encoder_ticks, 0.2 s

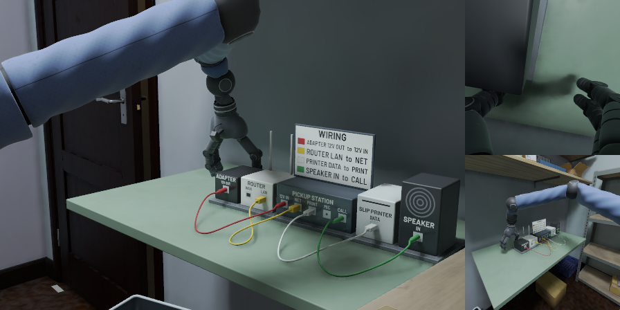R joints 112 13 -112 86 -65 10 53, 909 56 60, 26 9 -96, -35 94 -1, 110, tips 0 -66 177, 15 67 178, -15 66 178. Torso joints 543. Base. Camera -68 -1240 474, 58 78 -22, 80 -60 0
3324,2201,771,3023,1307,2157,2651,110,0,-66,177,15,67,178,-15,66,178,543,0,0,2048

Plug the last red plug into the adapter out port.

3323,2212,780,3057,1302,2136,2700,108,0,-64,178,15,67,178,-15,67,178,543,0,0,2048
